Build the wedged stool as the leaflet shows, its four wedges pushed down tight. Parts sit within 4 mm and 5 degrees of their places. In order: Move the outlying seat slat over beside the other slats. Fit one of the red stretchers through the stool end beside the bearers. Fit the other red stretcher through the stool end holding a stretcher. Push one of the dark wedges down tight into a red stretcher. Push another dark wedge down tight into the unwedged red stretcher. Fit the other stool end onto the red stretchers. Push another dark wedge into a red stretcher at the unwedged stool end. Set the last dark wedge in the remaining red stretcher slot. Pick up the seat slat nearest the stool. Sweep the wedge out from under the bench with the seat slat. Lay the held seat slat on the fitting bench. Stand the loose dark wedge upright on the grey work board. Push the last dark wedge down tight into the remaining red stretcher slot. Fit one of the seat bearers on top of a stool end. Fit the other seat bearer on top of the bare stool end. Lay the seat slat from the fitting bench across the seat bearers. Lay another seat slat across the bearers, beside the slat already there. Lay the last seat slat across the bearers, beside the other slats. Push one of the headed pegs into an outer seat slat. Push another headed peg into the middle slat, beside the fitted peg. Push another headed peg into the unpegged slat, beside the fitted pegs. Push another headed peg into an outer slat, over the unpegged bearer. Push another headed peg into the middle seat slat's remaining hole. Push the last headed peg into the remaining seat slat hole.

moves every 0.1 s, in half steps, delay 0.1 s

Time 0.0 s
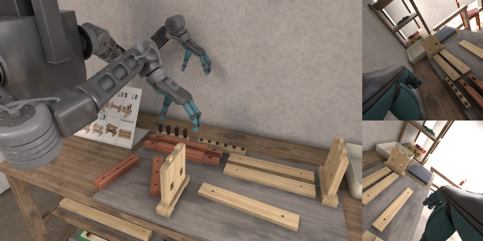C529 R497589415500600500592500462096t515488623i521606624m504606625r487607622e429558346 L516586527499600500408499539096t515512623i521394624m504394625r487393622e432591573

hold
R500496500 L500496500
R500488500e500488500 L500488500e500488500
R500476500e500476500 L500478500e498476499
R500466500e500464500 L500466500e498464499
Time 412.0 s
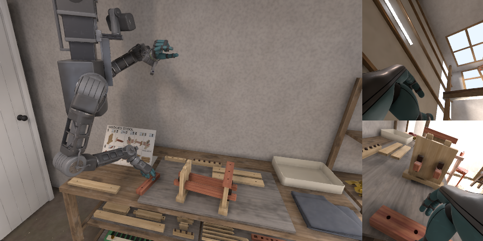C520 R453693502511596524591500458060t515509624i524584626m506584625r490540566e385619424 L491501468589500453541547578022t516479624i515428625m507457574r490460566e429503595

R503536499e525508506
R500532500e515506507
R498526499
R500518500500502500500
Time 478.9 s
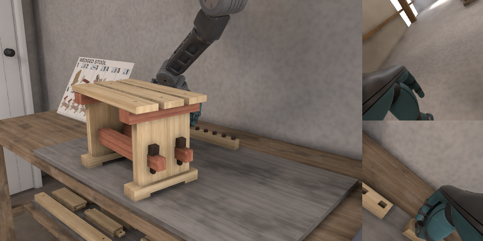C515 R508583560505600495569500572006t514535624i524558626m506554624r490542557e529478485 L522356569570500571437547562022t516479624i515428625m507457574r490460566e382357547

R500480500
R500480498
R500478500
R500476500
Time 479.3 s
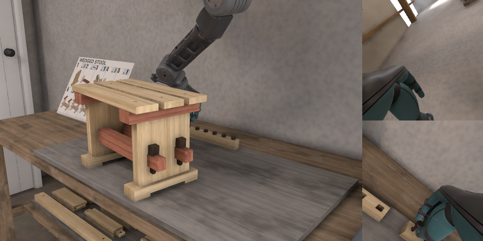C515 R508579560505600495569500572006t514535624i524558626m506554624r490542556e531478483 L522356569570500571437547562022t516479624i515428625m507457574r490460566e382357547

R500472500t503513496i498489496m500497499r500501500
R500468500
R500478500
R500492500
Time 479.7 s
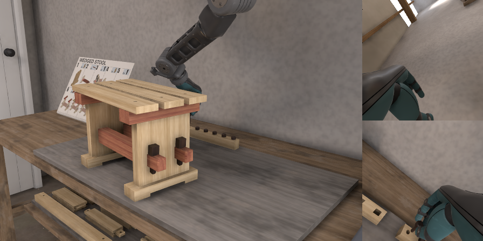C515 R508574560505600495569500572006t514535624i525558626m506555625r490543556e533478480 L522356569570500571437547562022t516479624i515428625m507457574r490460566e382357547

hold
hold
hold
R492480492502498500500
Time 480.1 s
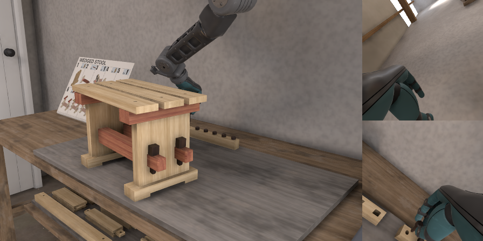C515 R508574560505600495569500572005t514536624i525558626m506555625r490543556e533478480 L522356569570500571437547562022t516479624i515428625m507457574r490460566e382357547

R482458482502494502500
R474436470500492502500e528492462
R468420466500490500500t503513496i496488496e530490458
R462410462502488500500e528490456
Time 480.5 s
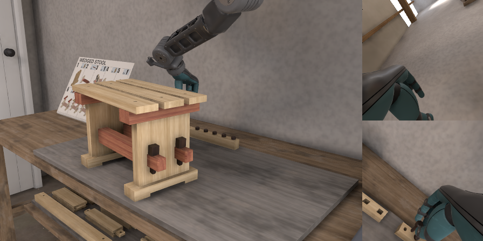C515 R502559554505600496565500576006t515535624i524558626m506555625r490543556e538476472 L522356569570500571437547562022t516479624i515428625m507457574r490460566e382357547

R460406456502488500500e524488456
R460404456500488500500e522488460
R460404458500488500500
R458406458502486500500
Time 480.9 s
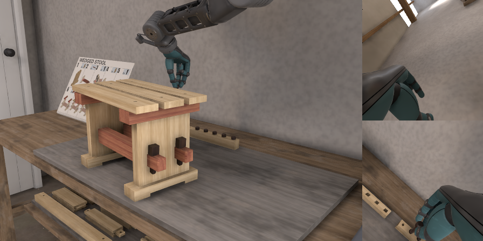C515 R495541546504600497559500581006t515535624i523558626m506555625r490543556e543474464 L522356569570500571437547562022t516479624i515428625m507457574r490460566e382358547

R454410454502486502500
R448418446500484502500
R442428440500482500500e500492476
R434444432502480500500e498492478
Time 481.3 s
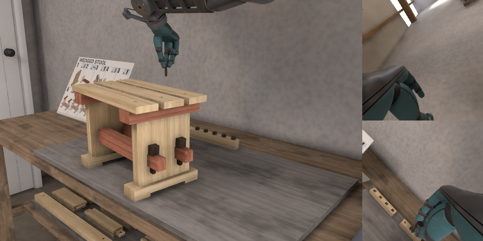C515 R485524535504600499549499587006t515535624i523558626m506555625r490543556e543472457 L522356569570500571437547562022t516479624i515428625m507457574r490460566e382357547

R430462426502478502500e494494476
R426482422502476502500
R428496424502476502500
R440504436502480502500
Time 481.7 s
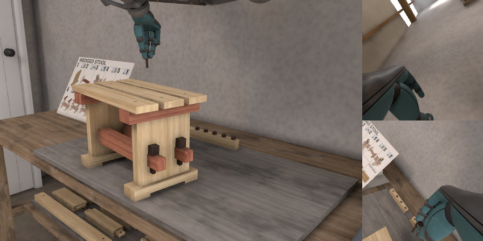C515 R470518520503600501534498594006t515535624i523558626m506555625r490543556e541471452 L522356569570500571437547562022t516479624i515428625m507457574r490460566e382358547

R456512452502486502500
R474524472500492500500
R488532488
R498522498
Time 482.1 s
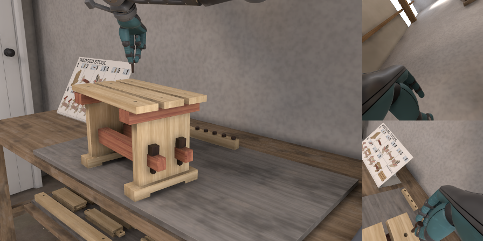C515 R463523513503600502527497596006t515535624i523558626m506555625r490543556e540471450 L522356569570500571437547562022t516479624i515428625m507457574r490460566e382357547

R500508502500500502500
hold
hold
R500504500500500502500
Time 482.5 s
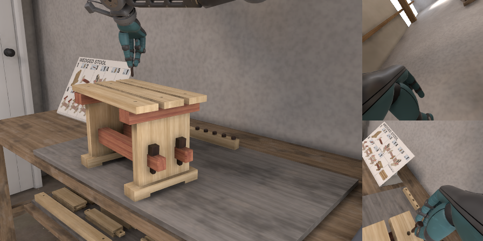C515 R463524513502600502527498596006t515535624i523558626m506555625r490543556e540471450 L522356569570500571437547562022t516479624i515428625m507457574r490460566e382357547

R500510498502500504500
R502514498502500506500t502514495m500497499
R500512500
hold
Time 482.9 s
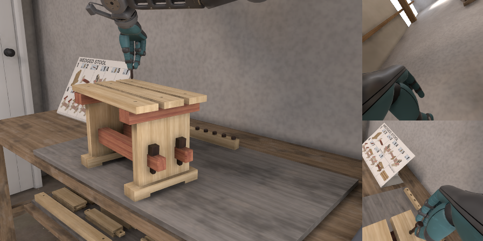C515 R463526513499600503527497596006t515535624i523558626m506555625r490543556e541470450 L522356569570500571437547562022t516479624i515428625m507457574r490460566e382357547

R500502500500500502500
R500502500
R500504500
R500506500
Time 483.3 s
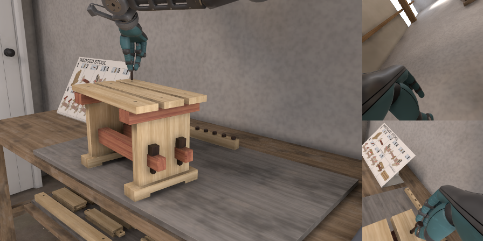C515 R463527513498600503527498596006t515535624i523558626m506555625r490543556e541470450 L522356569570500571437547562022t516479624i515428625m507457574r490460566e382357547

R502506500
R502506500
R500506500
R500508500
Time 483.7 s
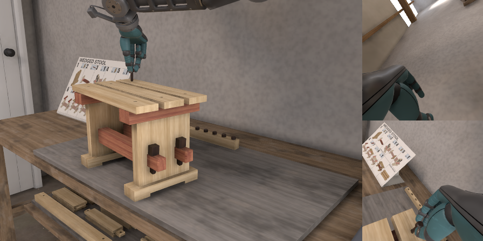C515 R463528513498600503527498596006t515535624i523558626m506555625r490543556e542470451 L522356569570500571437547562022t516479624i515428625m507457574r490460566e382357547

R500506500
R500504500
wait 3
R500502502
hold
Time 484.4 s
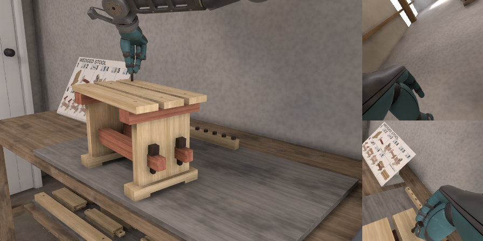C515 R463528513498600503527498596006t515535624i523557626m506555625r490543556e541470451 L522356569570500571437547562022t516479624i515428625m507457574r490460566e382357547

R500500504
Re502502508
hold
hold
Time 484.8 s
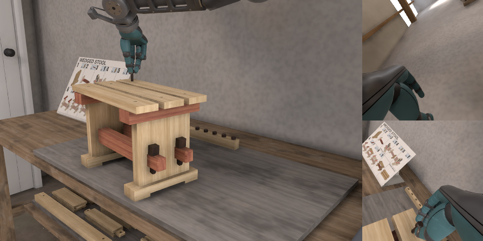C515 R463528514498600503527498596006t515535624i523557626m506555625r490543556e542470452 L522356569570500571437547562022t516479624i515428625m507457574r490460566e382357547

hold
Rt501510497i499491497m500498499
Rt500504499i500497499m500499500
Rt500499500i500501500m500501500
Rt500497500i499503500m500503500
Rt500495500i500505500m500505500
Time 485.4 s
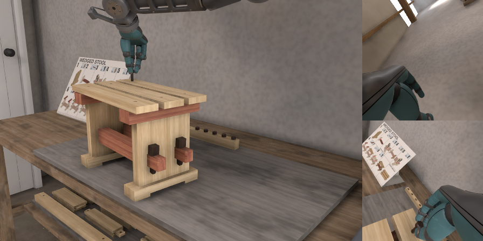C515 R463528514498600503527498596010t515533624i524559626m506557625r490543556e542470452 L522356569570500571437547562022t516479624i515428625m507457574r490460566e382357547

Rt500492500i500509499m500511500r500498504
Rt500495500i500507499r500497506
Rt500498500i500503500m500505500r500497507
Rt500501500r500499506
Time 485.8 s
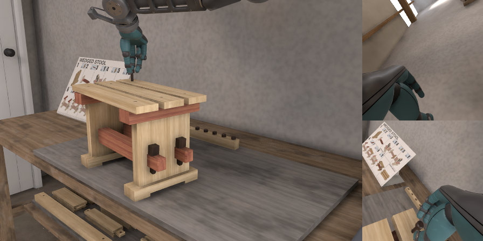C515 R463528514498600503527498596025t515527624i524567625m506567625r490540562e542470452 L522356569570500571437547562022t516479624i515428625m507457574r490460566e382357547

R498492500i500499500
R498484498
R498480496r500500501
R500482498t500505500i500495500m500495500
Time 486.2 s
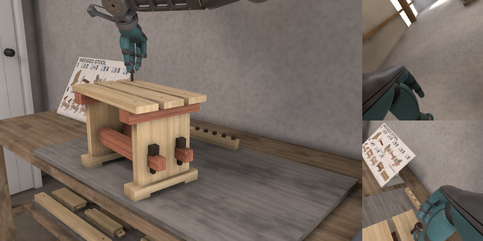C515 R463526513498600503527498596023t515528624i524566625m506566625r490540565e542470451 L522356569570500571437547562022t516479624i515428625m507457574r490460566e382357547

R500486500
R500492500i500495500m500495500
Rt500504500i500494500m500495500
Rt500504500i500495500m500495500
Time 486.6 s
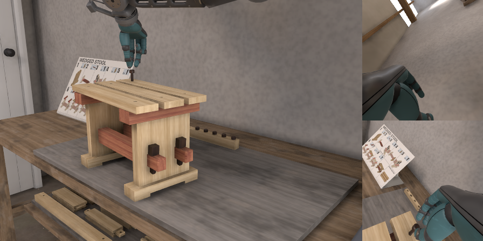C515 R463524513498600503527498596012t515533624i524560626m506560625r490540566e542470451 L522356569570500571437547562022t516479624i515428625m507457574r490460566e382357547

Rt500504500i500494500m500495500
Rt500504500i500494500m500495500
Rt500504500i500494500m500495500
Rt500504500m500495500
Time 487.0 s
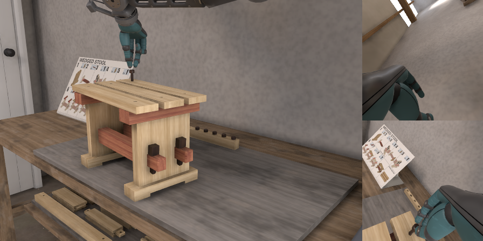C515 R463524513498600503527498596001t515538624i524553626m506554626r490540566e542470451 L522356569570500571437547562022t516479624i515428625m507457574r490460566e382357547

Rt500504500
R500504502t500504500
R498508502t500504499i499497499m500498499
R498510502t501509497i498495498m500495497r500501498
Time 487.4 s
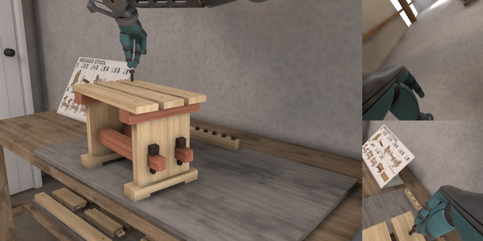C515 R463525514498600503527498596000t515541625i524551626m506551626r490540566e541470451 L522356569570500571437547562022t516479624i515428625m507457574r490460566e382357547

R500512500t501512495i498493497m500493496r500500497
R502512500t501505498i499497499m500497499r500500497
R500512500t500503499r500500497
R500514498t501508497i499494498m499497499r500500497
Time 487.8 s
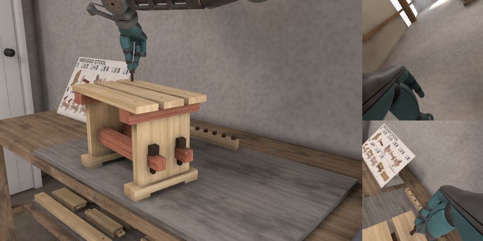C515 R463526514498600503527498596000t515541624i523550625m506548624r490540562e541470451 L522356569570500571437547562022t516479624i515428625m507457574r490460566e382357547

R500516498t502514495i498491497m499495498
R502520498r500500497
R502520498t502514495
R502520500r500501497
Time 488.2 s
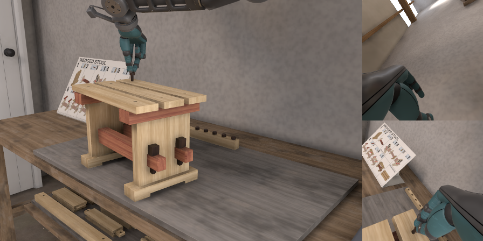C515 R463528513498600503527498596000t514541624i523547624m505547624r490540559e541470451 L522356569570500571437547562022t516479624i515428625m507457574r490460566e382357547

R502518500
R502516500
Rr500501499
hold
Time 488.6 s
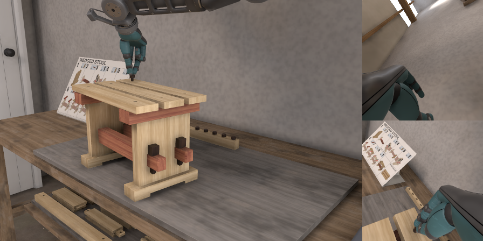C515 R463530513498600503527498596000t514541624i523547624m505547623r490542557e541471451 L522356569570500571437547562022t516479624i515428625m507457574r490460566e382357547

Rr500501499
Rr500501499
R502512500
R502514500
R502518500
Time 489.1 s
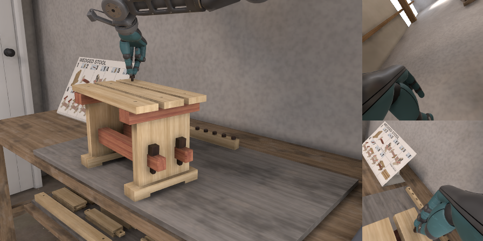C515 R463530513498600503527498596000t514541624i523547624m505547623r490543556e541471452 L522356569570500571437547562022t516479624i515428625m507457574r490460566e382357547

R502518500
R502518500
R502518500
hold
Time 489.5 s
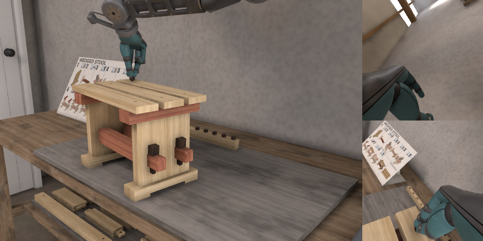C515 R463532513498600503527498596000t514541624i523547624m505547623r490543556e541471452 L522356569570500571437547562022t516479624i515428625m507457574r490460566e382357547

hold
hold
R502488500
R504466502t502514495i498495498e506498500
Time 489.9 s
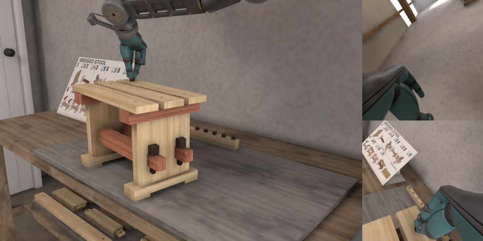C515 R463532513498600503527498596000t514541624i523547624m505547624r490543556e541471451 L522356569570500571437547562022t516479624i515428625m507457574r490460566e382358547

R524452518500506498500t502506497i500501500m500502499r500499502e514498504
R546458538498512498500t501493500i501512502m501513501r500499505
R568474554498518498500t501484501i501519502m501519501r500499507
R578492560498522496500t500484501i501520501m501518502r500500507
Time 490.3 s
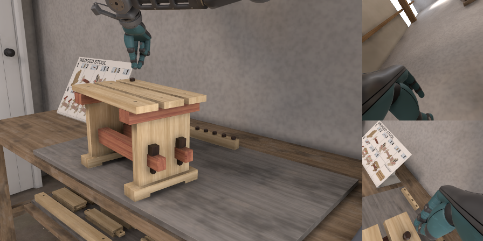C515 R469524518499600502533499594000t515539624i524550626m506555624r490542559e545470453 L522356569570500571437547562022t516479624i515428625m507457574r490460566e382358547

R584512563498524496500i499511498m500510500r500499505
R582526563496522496500i500507499m500504500r500499504
R578542558496520496500e518502526
R572556554498518496500e514502528
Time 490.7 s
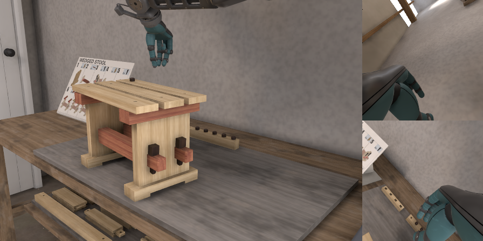C515 R487527531501600499547500588027t515525624i524567626m506569625r490541566e549470456 L522356569570500571437547562022t516479624i515428625m507457574r490460566e382357547

R564568548500516496500i500501500e506504526
R558576544498516498500e500508524
R554582540498514498500e494510526
R550586540500512498500e490512528
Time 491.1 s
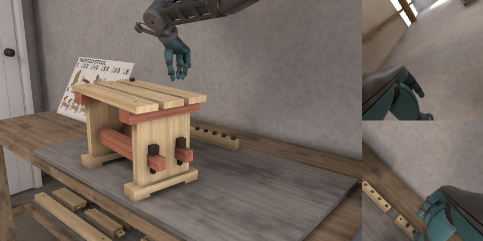C515 R500542541503600497558500582029t515525624i524569626m506569625r490541566e549471462 L522356569570500571437547562022t516479624i515428625m507457574r490460566e382357547

R548586536500512498500e484512532
R548584536498514498500e482514534
R546578534498512498500e480512536
R540570530498510498500e482512534
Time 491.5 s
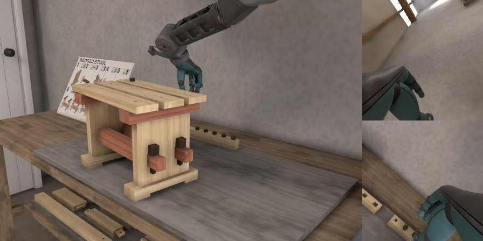C515 R511562550505600496566500575029t515525624i524569626m506569625r490541566e545474469 L522356569570500571437547562022t516479624i515428625m507457574r490460566e382357547

R530552522500508498500
R522536516500506500500
R510518506
R504506502
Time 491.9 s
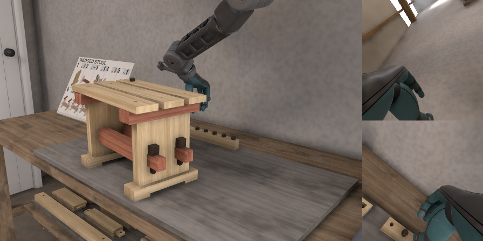C515 R516570553505600495569500573029t515525624i524569626m506569625r490541566e543476473 L522356569570500571437547562022t516479624i515428625m507457574r490460566e382357547

hold
hold
R500520500
R500540500
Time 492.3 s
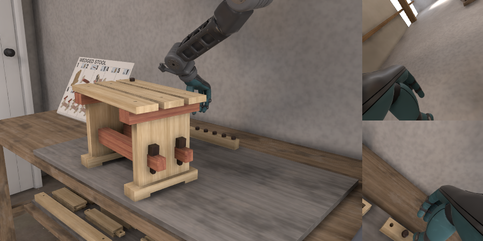C515 R516572553505600495569500573029t515525624i524569626m506569625r490541566e542476474 L522356569570500571437547562022t516479624i515428625m507457574r490460566e382358547

R498548500500502498500
R498544500
R500538500
R500534500t500506500i500494500m500495500
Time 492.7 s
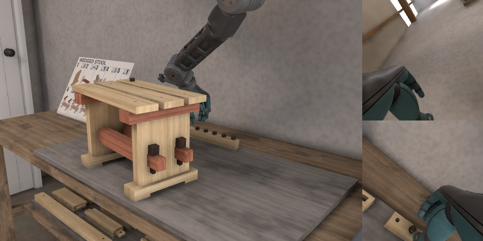C515 R516581553506600495569500572029t515525624i524569626m506569625r490541566e537477478 L522356569570500571437547562022t516479624i515428625m507457574r490460566e382358547

R500526500
R500520498i500493500m500495500
R502512500t500505500i500493500m500495500
Rt500504500i500493500m500495500
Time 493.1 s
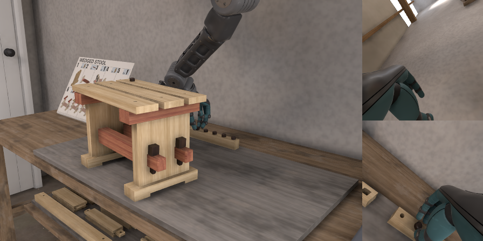C515 R516586553506600495569499572016t515531624i524561626m506563625r490541566e535478480 L522356569570500571437547562022t516479624i515428625m507457574r490460566e382358547

R500502500t500504500i500493499m500495500
R500504498t501500500i500492499m500495500
Ri499498499m500495500
R498504498m500495500
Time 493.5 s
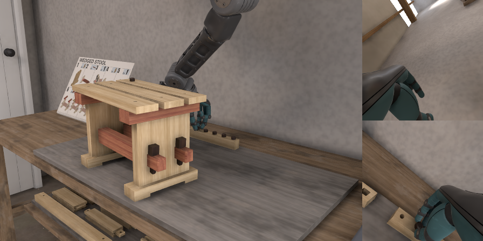C515 R516586554506600496569499572011t515531625i525556626m506557625r490541566e535478480 L522356569570500571437547562022t516479624i515428625m507457574r490460566e382358547

Rm500495500
Rt500505499i499496499m500499499
Rt500511497i499494498m500498498r500500498
Rt501516495i499492498m499496497r500500497
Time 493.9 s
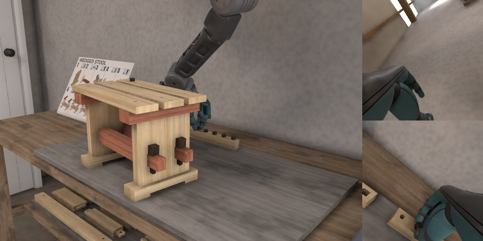C515 R516586554506600496569499572009t515532625i524557626m506555625r490541566e534478480 L522356569570500571437547562022t516479624i515428625m507457574r490460566e382358547

Rt501516495i499491497m499494497
Rr500500497
Rm500496498r500500497
hold
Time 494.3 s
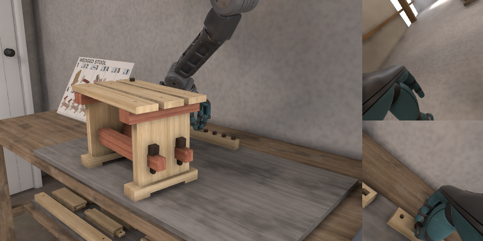C515 R516586554506600496570499572007t515533624i524557626m506553624r490541562e534478480 L522356569570500571437547562022t516479624i515428625m507457574r490460566e382358547

R496496498r500500497
R496488498
R498482500i497488496m500497499r500501497
R500480500i496486495r500501497
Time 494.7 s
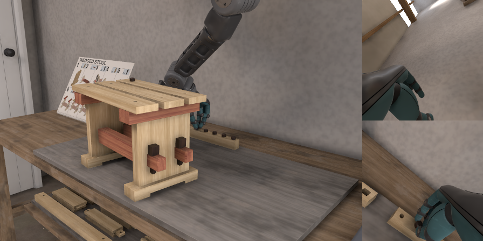C515 R516584553506600495569499572003t514536624i526558626m506551623r490541559e536478479 L522356569570500571437547562022t516479624i515428625m507457574r490460566e382358547

R500482500
R500482500t503511497i496488496r500501498
R500478500e516496494
R500476500
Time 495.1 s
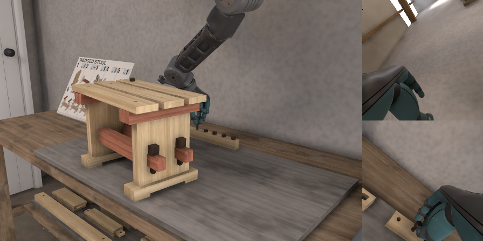C515 R515580553506600495569500572004t514536624i524558627m506551623r490542556e538477477 L522356569570500571437547562022t516479624i515428625m507457574r490460566e382358547

R502470500t503512496i497486495m501500500r500501500
R500468500
R500478500
hold
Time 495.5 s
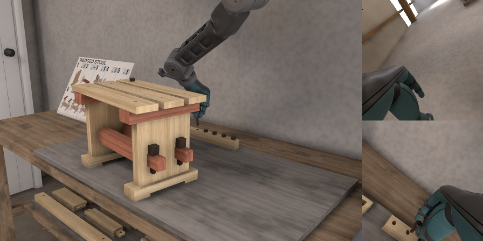C515 R516574553506600495569500572004t514536624i525558627m507551623r490543556e541476475 L522356569570500571437547562022t516479624i515428625m507457574r490460566e382358547

hold
hold
R488480492500498500500t503511497m500501501
R474460482500494500500
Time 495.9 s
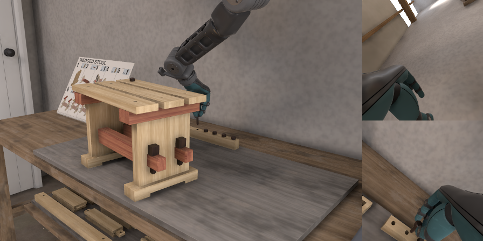C515 R515572553506600495569499572004t514536624i525558627m507551624r490543556e541476474 L522356569570500571437547562022t516479624i515428625m507457574r490460566e382358547

R462438470500492500500
R454424464500490500500
R448414460500490500500e518486462
R444412458500488500500e516488468
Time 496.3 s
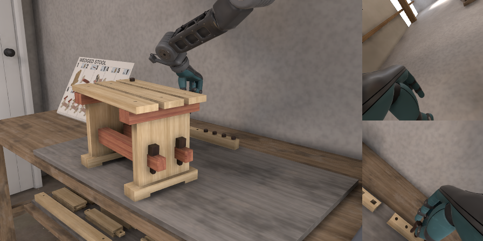C515 R506557546506600496564499577004t514535624i525558627m506551624r490543556e544474466 L522356569570500571437547562022t516479624i515428625m507457574r490460566e382358547

R444410458500488500500e510490468
R444408458500488500500t504512496i496486494e504492470
R442408458500488500500e498492474
R440412456500488498500e492496476
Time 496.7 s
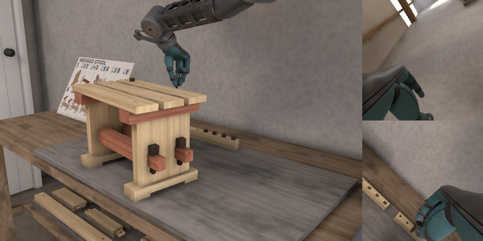C515 R494538537506600497557499582004t515535624i525558626m506551624r490543556e546472459 L522356569570500571437547562022t516479624i515428625m507457574r490460566e382357547

R436418450500488498500e484498478
R430428446500486500500
R422440442500484500500
R416454437500482498500
